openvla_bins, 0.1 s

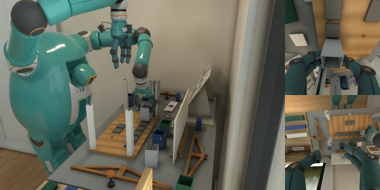R -80 -124 892, 1 94 35, 31 -34 89, 61, tips 0 -40 146, 12 39 147, -12 39 147. L 16 69 1262, 12 77 63, -95 -10 30, 43, tips 0 29 145, 12 -31 146, -12 -31 146. Base. Camera 584, -1 -94 -35

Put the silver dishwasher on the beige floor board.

128 128 128 128 128 128 125 128 128 128 128 128 128 128 128 128 128 130 129 128 128 127 56 128 128 128 128 128 128 128 128 128 128 128 128
